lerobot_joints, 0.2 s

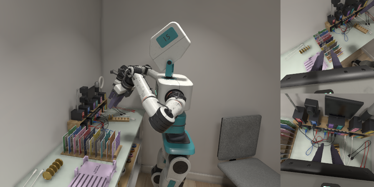R joints 105 62 -93 119 79 -85 65, 496 -283 259, 42 -6 -90, -14 -99 0, 30. L joints 96 72 -58 130 101 -86 27, 408 213 370, 47 -33 -82, -57 -82 0, 30. Torso joints 393. Base. Camera 255 1263 767, 0 -96 -29, -100 -1 5
{"right_j1.pos": 104.9, "right_j2.pos": 62.3, "right_j3.pos": -92.5, "right_j4.pos": 118.5, "right_j5.pos": 78.6, "right_j6.pos": -84.9, "right_j7.pos": 64.5, "right_grip.pos": 23, "left_j1.pos": 96.0, "left_j2.pos": 71.9, "left_j3.pos": -58.0, "left_j4.pos": 130.2, "left_j5.pos": 100.8, "left_j6.pos": -85.6, "left_j7.pos": 27.2, "left_grip.pos": 23, "t1.pos": 392.7, "forward.pos": 0.0, "left.pos": 0.0, "turn_left.pos": 0.0}

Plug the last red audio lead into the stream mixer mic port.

{"right_j1.pos": 104.6, "right_j2.pos": 62.2, "right_j3.pos": -92.7, "right_j4.pos": 116.6, "right_j5.pos": 80.2, "right_j6.pos": -88.8, "right_j7.pos": 70.5, "right_grip.pos": 23, "left_j1.pos": 96.0, "left_j2.pos": 71.9, "left_j3.pos": -58.0, "left_j4.pos": 130.2, "left_j5.pos": 100.8, "left_j6.pos": -85.6, "left_j7.pos": 27.2, "left_grip.pos": 23, "t1.pos": 392.7, "forward.pos": 0.0, "left.pos": 0.0, "turn_left.pos": 0.0}
